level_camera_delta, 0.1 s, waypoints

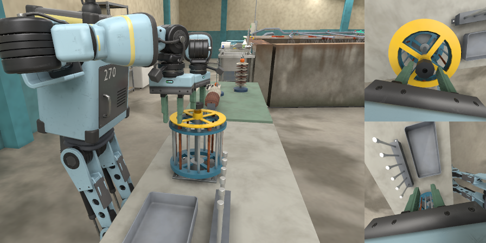R -29 230 662, 0 100 0, -98 0 19, 28. L 58 275 960, 0 100 0, -56 -1 -83, 58. Base. Camera 571, 0 34 94, 100 1 0

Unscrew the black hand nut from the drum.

R500500500500500500501 L501508500500500500472 B499500500
